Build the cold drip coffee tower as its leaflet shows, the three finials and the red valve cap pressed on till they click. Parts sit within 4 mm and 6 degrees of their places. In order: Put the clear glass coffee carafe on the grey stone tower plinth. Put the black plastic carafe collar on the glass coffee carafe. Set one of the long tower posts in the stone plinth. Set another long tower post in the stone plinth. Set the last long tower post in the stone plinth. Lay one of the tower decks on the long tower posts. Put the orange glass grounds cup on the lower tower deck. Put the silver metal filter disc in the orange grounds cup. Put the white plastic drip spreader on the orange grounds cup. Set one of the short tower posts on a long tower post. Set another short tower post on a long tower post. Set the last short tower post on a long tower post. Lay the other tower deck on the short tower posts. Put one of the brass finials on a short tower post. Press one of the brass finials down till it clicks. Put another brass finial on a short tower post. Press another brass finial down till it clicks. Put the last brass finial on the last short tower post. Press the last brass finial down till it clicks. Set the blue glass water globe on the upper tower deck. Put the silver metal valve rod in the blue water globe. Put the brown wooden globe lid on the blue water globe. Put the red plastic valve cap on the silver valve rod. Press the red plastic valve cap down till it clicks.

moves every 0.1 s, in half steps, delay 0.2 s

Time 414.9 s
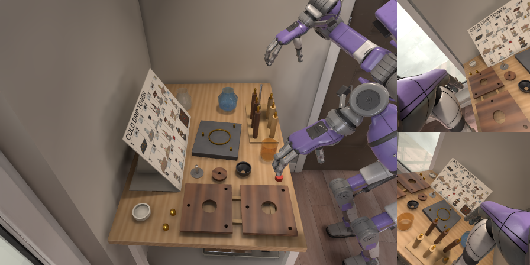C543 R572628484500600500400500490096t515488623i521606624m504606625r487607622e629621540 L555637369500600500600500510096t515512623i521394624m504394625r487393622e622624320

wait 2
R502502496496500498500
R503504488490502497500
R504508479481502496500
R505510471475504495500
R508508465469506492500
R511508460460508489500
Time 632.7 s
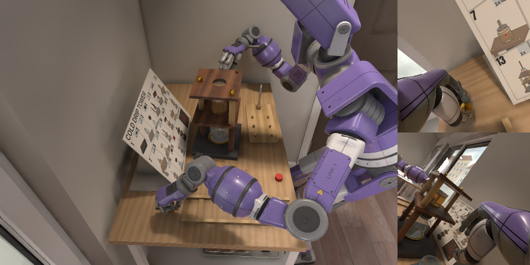C543 R521658519459580456446440441034t515522625i523571626m507571625r490540566e602680532 L465697377500600501600500510014t515467624i523438625m506439625r490460561e553652337

hold
R500498500 L500500500
R500492500e506490507 L498492501e501496502
R500480500e512474511 L498478501501500502500e504494505
R500468500e514460512 L500466500e507486510
R500456500499500502500e514450512 L500456500e506476513
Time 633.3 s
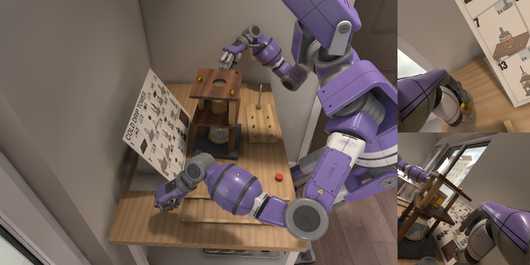C543 R521656519459580456446440441034t515522625i523571626m507571625r490540566e602680533 L465694377499600501600500510014t515467624i523438625m506439625r490460561e552651337

R500448500e510446514 L498446501e504470513
R500448500e506448513 L498446501e503468512
R500450500e505450509 L498448501e503466510
R500454500e504452505 L500454500e505466509
R500456500501500502500e505454503 L499454498499500502500e507464508
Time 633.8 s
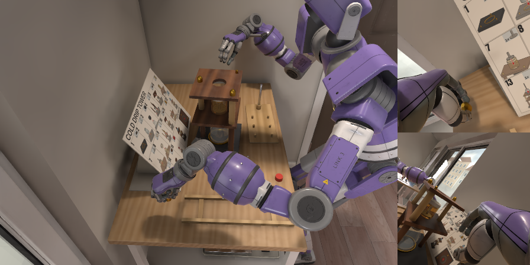C543 R521643519458579456447439441034t515522625i523571626m507571625r490540566e605666537 L465680377499600501600501510014t515467624i523438625m506439625r490460561e554645340

R500460500e506456500 L500460500e507464508
R502460499e506454500 L500458500e505462511
R500460500e506454500 L500458500e506462513
R500458500e506452500 L498456501e506460513
R500456500e506450500 L500458500e508458514
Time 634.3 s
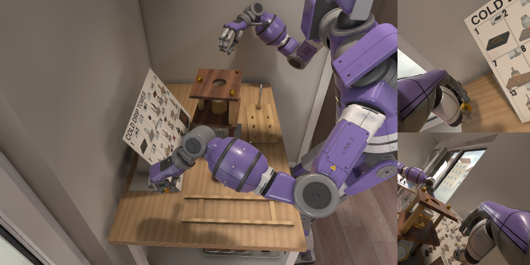C543 R521631519457579456447439441034t515522625i523571626m507571625r490540566e606653538 L465668377498600500599502510014t515467624i523438625m506439625r490460561e555635342

R501458502500500500500e506450500 L500458500e509458516
R500460500e508450500 L501460502e510458518
R502466499e510452499 L502468501e512462519
R500472500499500498500e512454498 L502474499e513464523
R500486500e512460497 L504488499499500498500e514470525
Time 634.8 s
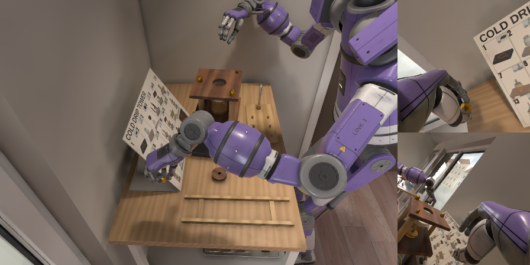C543 R521619519457579456448438441034t515522625i523571626m507571625r490540566e608640538 L465657377498600501600502510014t515467624i523438625m506439625r490460561e557623347

R500502500501500496500e510480499 L504508499501500496500e508492519
R500506500e503494503 L502510501e503504510
hold
L498488499
hold
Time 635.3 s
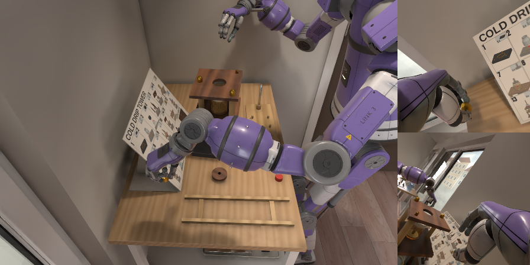C543 R521618519460580456446440441034t515522625i523571626m507571625r490540566e610632538 L466656377500600501600500510014t515467624i523438625m506439625r490460561e559618352

hold
L505490511500502500500
L516480526500506500500
L527470542498510501500
L533462555500514500500
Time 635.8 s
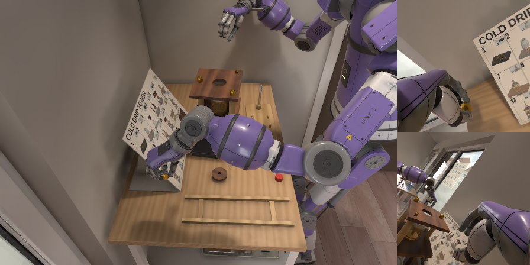C543 R521617519459580456446440441034t515522625i523571626m507571625r490540566e610632538 L466654379500600501600500508014t515467624i523438625m506439625r490460561e559618352

L541454567500516500500
L545448574500518500500
L549446579500518500500
L551446579499518498500
L549446581499520498500
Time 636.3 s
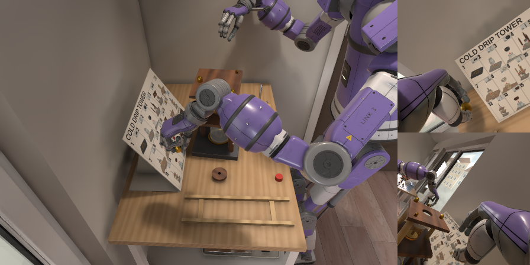C543 R521617519459580456446440441034t515522625i523571626m507571625r490540566e610632538 L477643396499600500600501494014t515467624i523438625m506439625r490460561e560619352

L550448583502520499500
L552454583502520499500
L552458583499520498500
L552464585499522498500
L553468587500522500500
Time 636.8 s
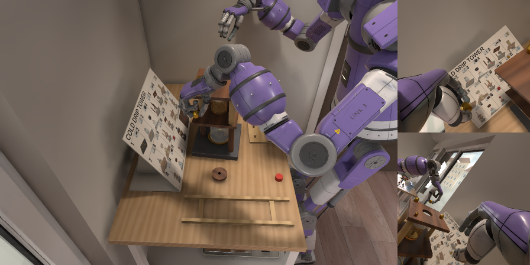C543 R521617519459580456446440441034t515522625i523571626m507571625r490540566e610632538 L491629418499600500597501476014t515467624i523438625m506439625r490460561e555618358

L553472588500520500500
L553478587499520498500e476492553
L556484590499522498500e477492557
L556488590500522500500
L557490592500522500500e482492560
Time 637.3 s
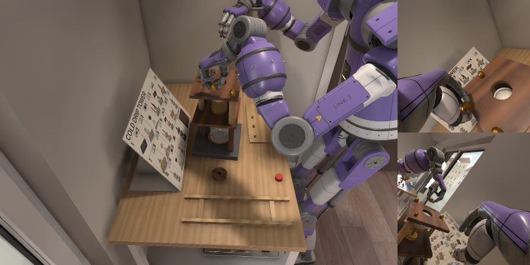C543 R521617519459580456446440441034t515522625i523571626m507571625r490540566e610632538 L506622442499600500590500457014t515467624i523438625m506439625r490460561e548617372

L556492590500522500500e474470545
L555494588502522499500e467452535
L549496579502518499500e467444531
L538500564502514499500e474450524
L528506544502512499500e484466515
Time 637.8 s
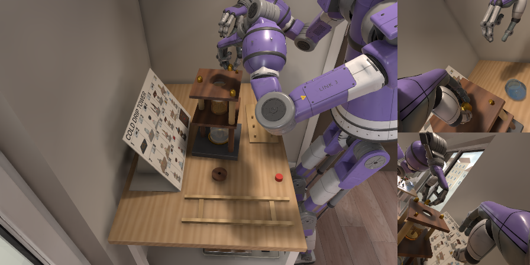C543 R521617519459580456446440441034t515522625i523571626m507571625r490540566e610632538 L521620467499600499580500439014t515467624i523438625m506439625r490460561e541611386

L515518523e490478501
L505524509e498492492
L501518502
L500508500
hold
